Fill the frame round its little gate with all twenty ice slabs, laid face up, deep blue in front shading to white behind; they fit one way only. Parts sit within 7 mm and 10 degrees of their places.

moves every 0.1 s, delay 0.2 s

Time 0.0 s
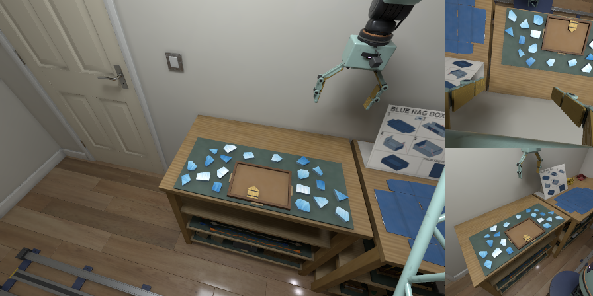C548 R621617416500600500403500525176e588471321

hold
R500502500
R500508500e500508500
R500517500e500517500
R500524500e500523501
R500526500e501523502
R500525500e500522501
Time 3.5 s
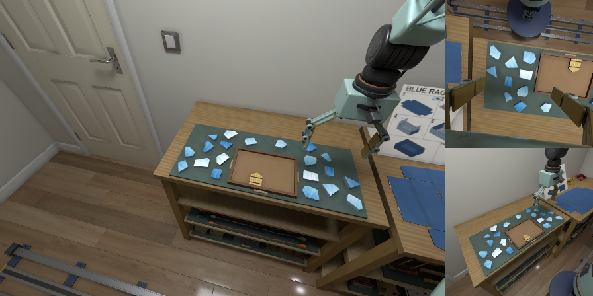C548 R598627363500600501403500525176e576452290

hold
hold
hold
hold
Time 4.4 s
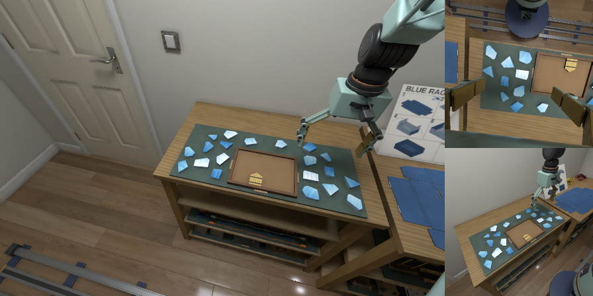C548 R589627365500600500403500525176e571452292

R434500517500499501500
R433501516
R432501516
R433500516
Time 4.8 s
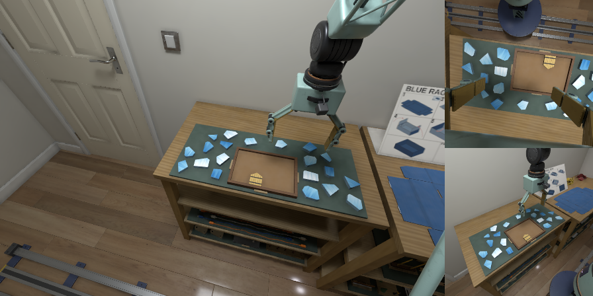C548 R562627372503600499403503525176e558453296

R433500517
R432500517
R432501517
R432500516
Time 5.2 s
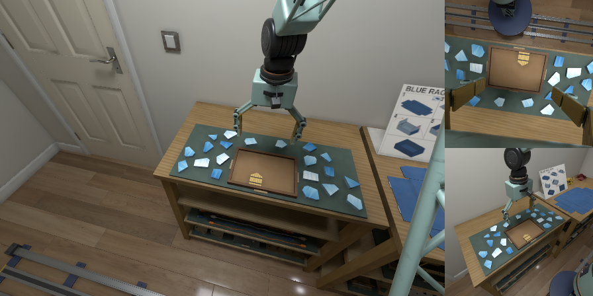C548 R534627379503600499403503525176e544456300

R434500516
R440501515
R448501513
R463501509
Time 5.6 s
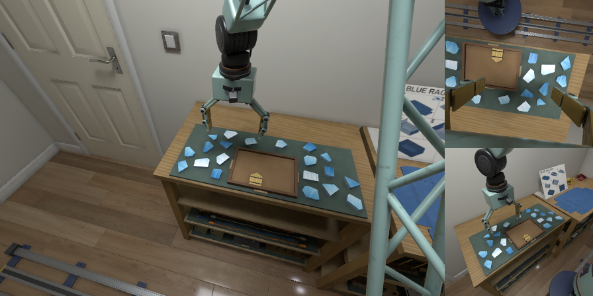C548 R507627386503600499403503525176e531460305

R477500506
R490500503
hold
hold
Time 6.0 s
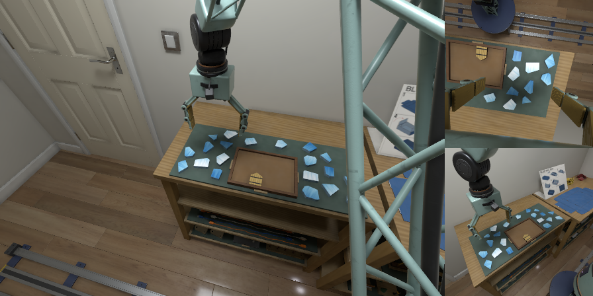C548 R496627388501600499403502524176e525463308

hold
hold
hold
hold
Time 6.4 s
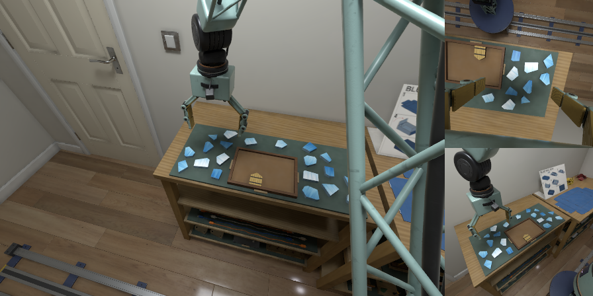C548 R496627388500600500403500524176e526462307

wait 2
R497504498500507500460
R494510495500515500460
R491518492500525500460
R488523489500533500460
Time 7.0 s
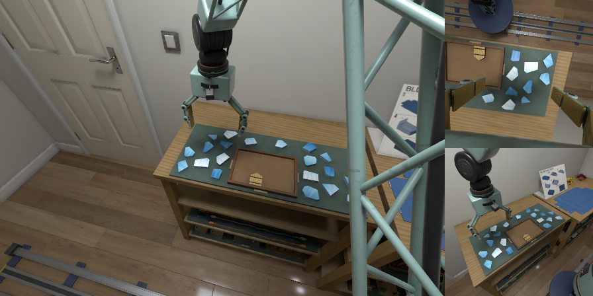C548 R495628388500600500405500531170e525463308

R486526487500538500460
R485527486500539500460
R486526488501538501460
R486525488501536501460
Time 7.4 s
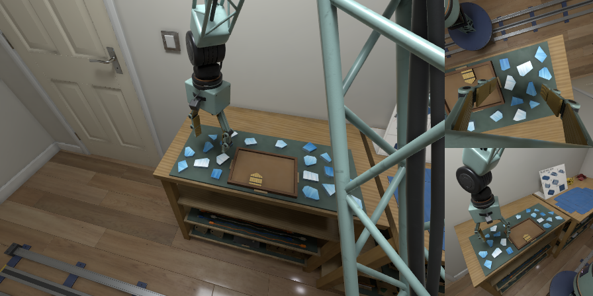C548 R490638383501600499431501572113e520466311

R489521489500531501469
R492516492500522501500
R496508495500513501500
R498503498
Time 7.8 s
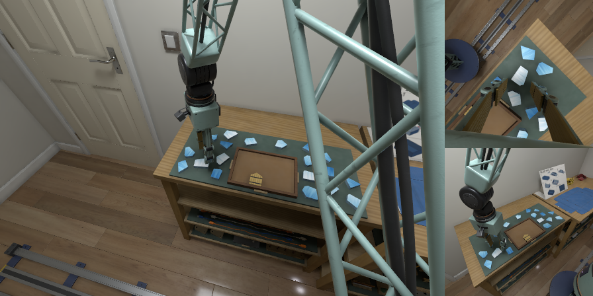C548 R485648378500600500473500596060e515469314

hold
R500500501499500500500
hold
R500500500500500500500
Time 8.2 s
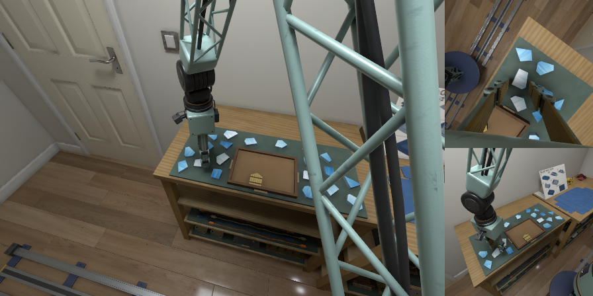C548 R484650378500600500481500598060e514470315

hold
hold
hold
R499510500
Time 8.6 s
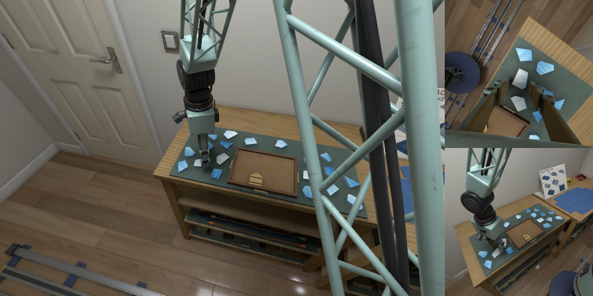C548 R484649378500600500481500598060e514470315

R499519501500499500500
R499522501
R500515500
R500507499
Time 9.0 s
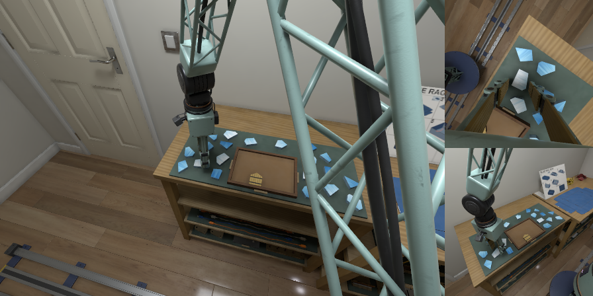C548 R484656378500600499480501598060e512473318

hold
hold
R500500500500500500483
hold
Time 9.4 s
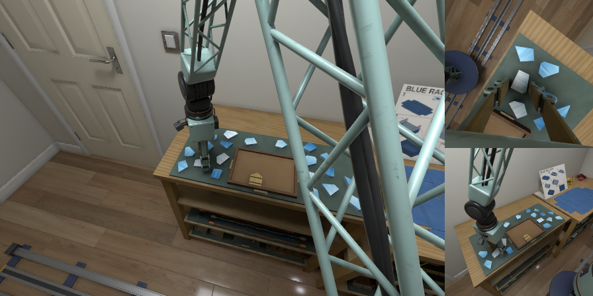C548 R484657378500600500480500598060e512474319

hold
hold
hold
R500500500500500500493
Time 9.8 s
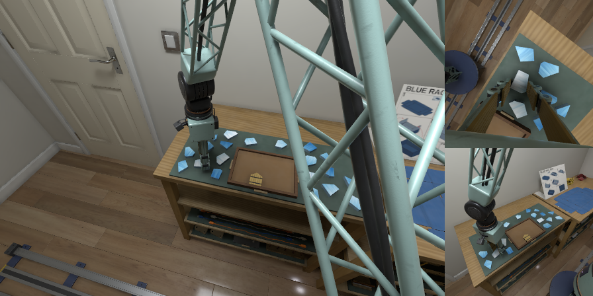C548 R484657378500600500480500598048e512474319

R500500500500500500504
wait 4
R500489500
R502477500500499500500
R508471500500493500500
R514476501500485500500
R523486501499476500500
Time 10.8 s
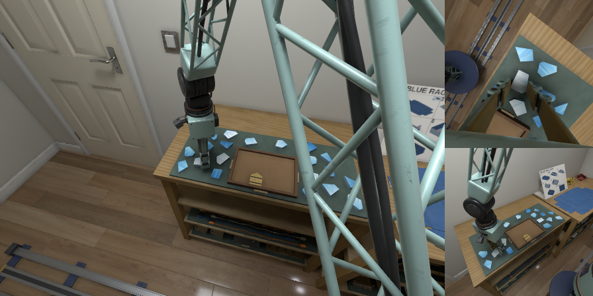C547 R484651378500600500479500598048e515470315

R531495501500469500500
R535501501500465499500
R535500501500464499500
R535499501500464498500
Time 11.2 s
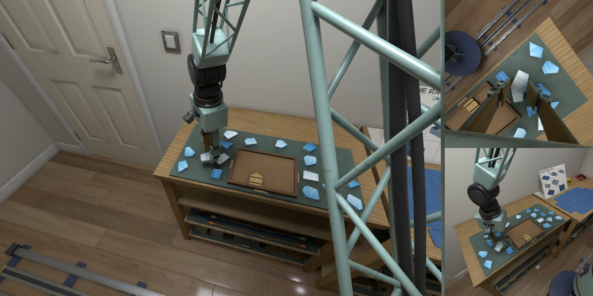C548 R495647378499600500444499583048e523467313

R536500501500464499500
R534500501500465499500
R534500501500465499500
R534500501500465498500
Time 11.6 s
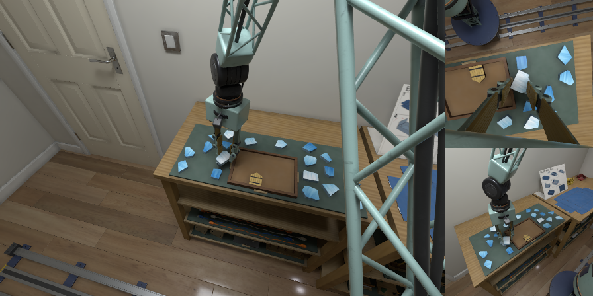C548 R510646378498600500410499543048e531465314

R534501501501465498500
R533501501501465499500
R534501501500465499500
R534501501500465498500
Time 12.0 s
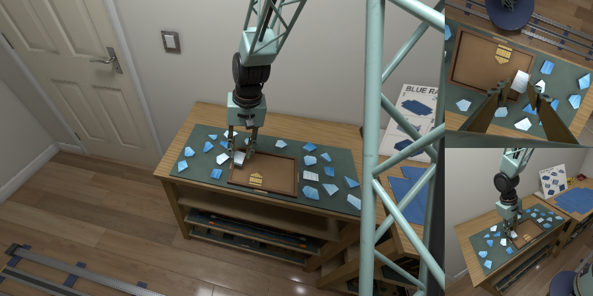C548 R524647379499600500400499492048e539464314

R534502501500465498500
R534503500500465498500
R534504500500465499500
R534504501501465499500
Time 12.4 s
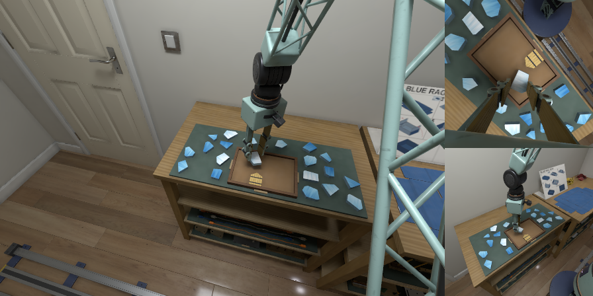C548 R540647379499600500421499439048e547464315

R534503501501465499500
R534503501500466499500
R534502501500466498500
R534502501500465498500
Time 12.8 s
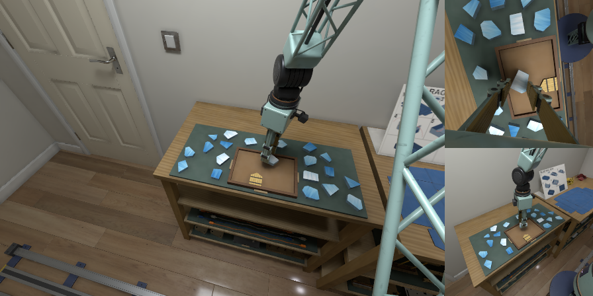C548 R554649380498600500461499408048e556465317

R528501501500470498500
R520501501500480499500
R510501500500489499500
R504502500
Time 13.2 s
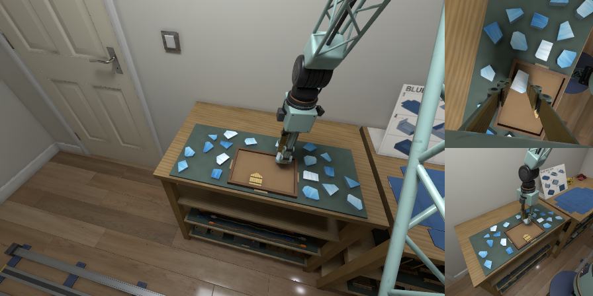C548 R565650380499600500500500400048e562465317

R500503500
hold
hold
hold
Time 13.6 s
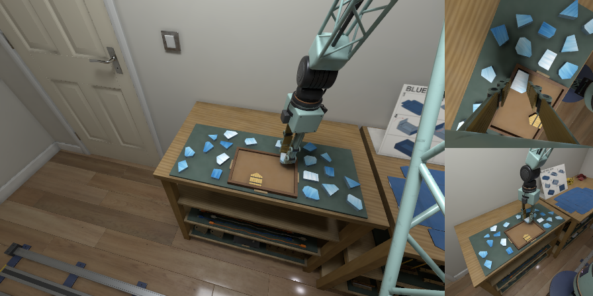C548 R567651380500600500506500400048e563466318

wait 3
R501501500
R501504500500501500500
R500510500
R500514500
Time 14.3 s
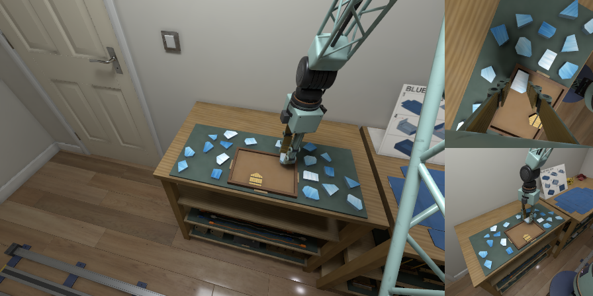C548 R567651380500600500506500400048e563466319

R502511501
R503506502
hold
hold
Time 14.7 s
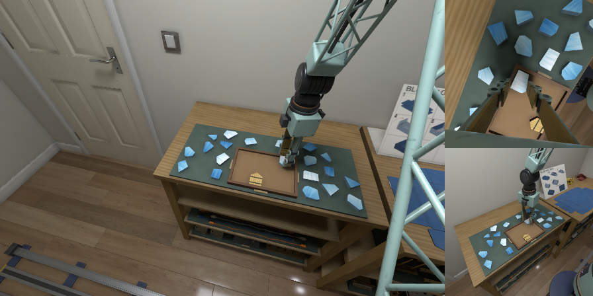C548 R567655380500600499505499400048e563469322

R501500500
hold
R500501500500500500510
R500501500500500499505
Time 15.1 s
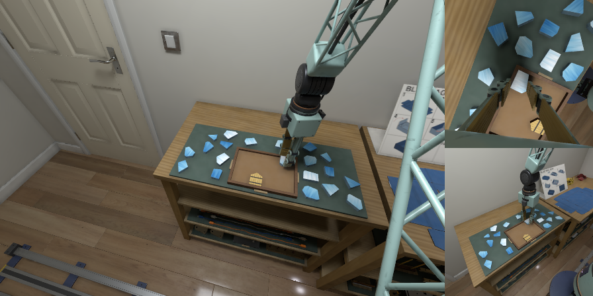C548 R568655380500600500505500400048e564468322

hold
hold
R500499500
R500492500
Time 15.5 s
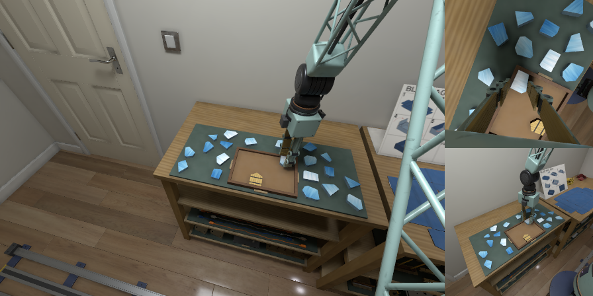C548 R568656380500600500505500400053e563469322

R502484500500500500504
R509479497500502500500
R519480494500505500500
R536488489500509501500
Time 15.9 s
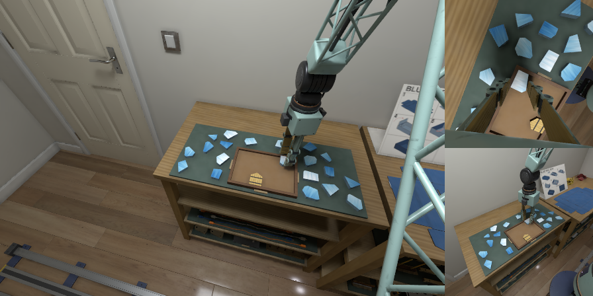C548 R568651380500600500505500400057e564465318

R550496484500511501500
R560503482500513500500
R560504480499514499500
R555506482499513499500
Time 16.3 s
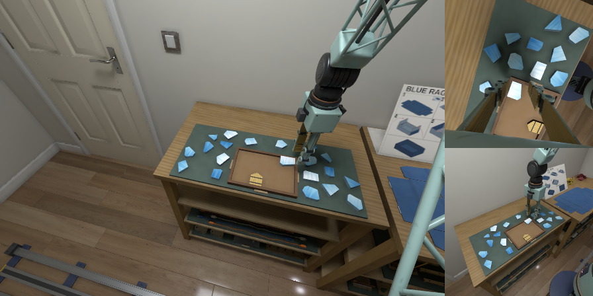C548 R585647375499600501492501400057e575463312

R547506485499511498500
R534504489499508497500
R521502493499505497500
R510501497
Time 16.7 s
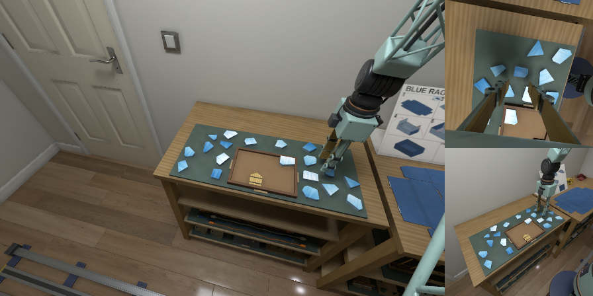C548 R606649368498600501474500403057e588464310

hold
hold
hold
hold
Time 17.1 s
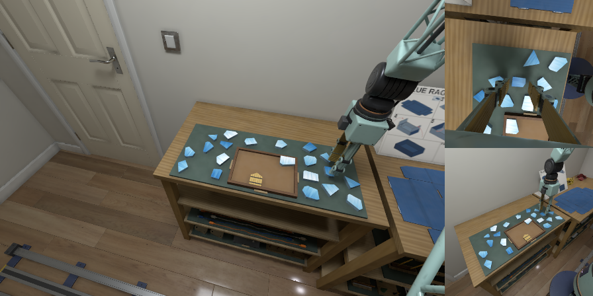C548 R610650367499600500472500404057e588464310

hold
hold
R500509500
R501518499
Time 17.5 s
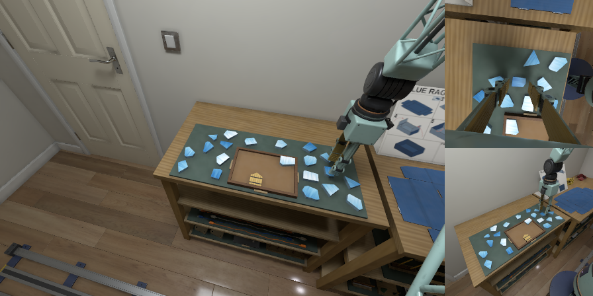C548 R610650367500600500472500404057e588464310

R501522500
R500516500500499500500
R500508500
hold
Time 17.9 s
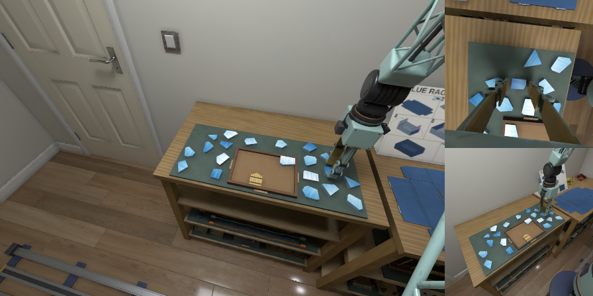C548 R610656367500600500472500404057e590468316

hold
R500499500501500500482
hold
hold
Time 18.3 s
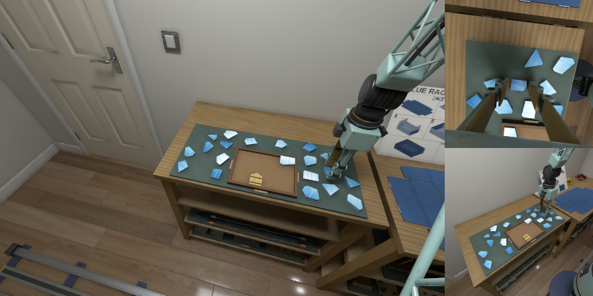C548 R610658367500600500473500404057e591468316

hold
hold
R500501500500500500493
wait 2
R500489500
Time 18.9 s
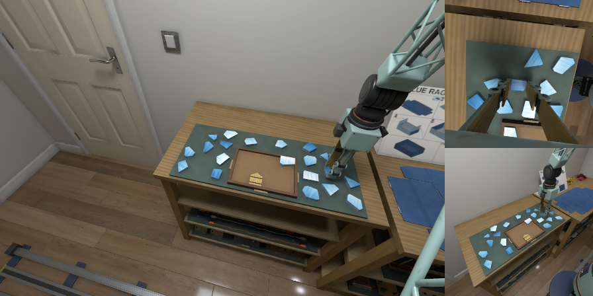C548 R610657367500600500473500404045e591468316

R498478500500502500500
R492471499499508500504
R484476500499515500500
R473486499499524500500
